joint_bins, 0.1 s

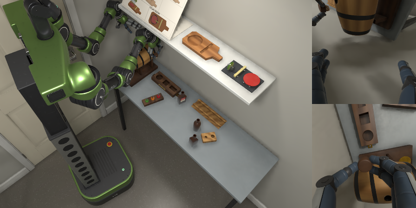R joints -40 46 52 -29 -64 -141, 663 188 228, 8 -5 -100, -99 -8 -8, 19, tips 0 -18 144, 12 19 145, -12 16 145. L joints 35 30 78 11 -94 -96, 645 464 240, 51 -58 -63, -14 67 -73, 126, tips 0 79 143, 12 -78 144, -12 -78 145. Torso joints 777. Base. Camera -3 -942 1617, 28 47 -84, 86 -51 0

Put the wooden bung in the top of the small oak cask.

122 130 128 128 127 129 7 128 127 128 128 128 128 128 129 128 128 128 128 128 128 128 255 128 128 128 128 128 128 128 128 128 128 128 128 128
